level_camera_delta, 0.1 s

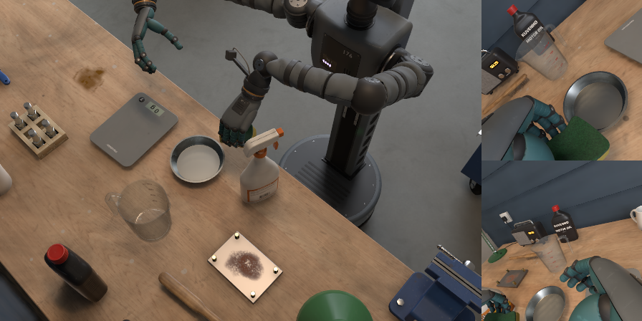R -229 1004 907, 65 50 -57, -66 2 -75, 80, tips 15 -1 124, 21 95 125, 4 94 125, -12 95 122, -28 96 107. L -46 1120 738, 2 100 0, 68 -1 73, 40, tips 14 -16 125, 22 -72 126, 4 -70 126, -13 -65 122, -28 -65 109. Camera 1232, -2 86 50, 100 3 0

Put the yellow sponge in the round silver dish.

R500500500500500500501t501499500i501500500m500500500r500500500l500499500 L451514485500500501485t501490499i500505499m500502499r500502499l500499500
